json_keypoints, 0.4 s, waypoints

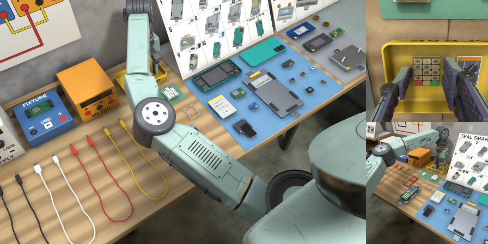R 879 -25 827, 0 0 -100, 0 100 0, 43. Base. Camera 146 309 1648, 49 -31 -81, -56 -83 -2
{"arm": {"points": [879.7, -25.1, 947.2, 879.5, -56.6, 827.2, 879.4, 6.6, 827.2]}, "base": [0.0, 0.0, 0.000]}

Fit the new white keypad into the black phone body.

{"arm": {"points": [839.3, -32.0, 984.6, 839.3, -63.7, 864.6, 839.1, -0.4, 864.6]}}
